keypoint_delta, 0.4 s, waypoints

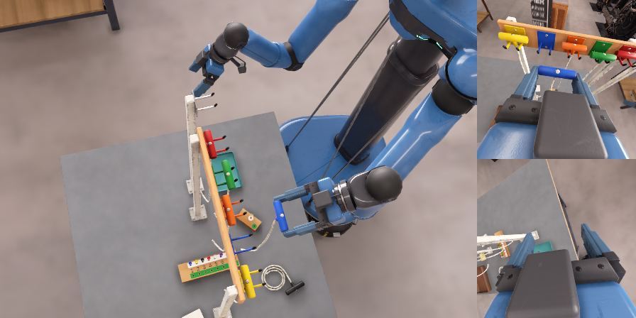R -44 1484 811, -53 82 -23, -10 20 97, 94. L 173 1131 288, -89 41 -22, -23 3 97, 69. Base. Camera 1804, 6 94 35, 100 -6 0

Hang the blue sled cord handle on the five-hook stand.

R500500500500499496500501505 L499494466501496485500502508 B500500500
